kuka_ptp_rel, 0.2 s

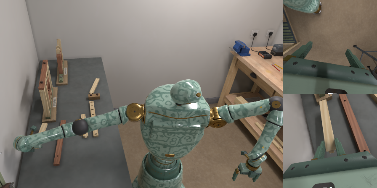R joints 61 72 -14 24 69 -141 -17, 192 -808 917, -64 -7 -76, -11 99 0, 31. L joints -3 129 -29 134 104 -38 46, 310 422 847, 0 0 -100, 1 100 0, 110. Torso joints 244. Base. Camera 1114 -256 2021, -80 3 -60, -1 100 7

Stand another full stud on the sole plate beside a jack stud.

R: PTP_REL {A1 -4.27, A2 1.46, A3 6.99, A4 3.55, A5 7.11, A6 -8.31, A7 9.28}
R: GRIP(21.1)
L: PTP_REL {A1 -0.03, A2 0.05, A3 0.08, A4 0.05, A5 -0.02, A6 -0.02, A7 0.11}
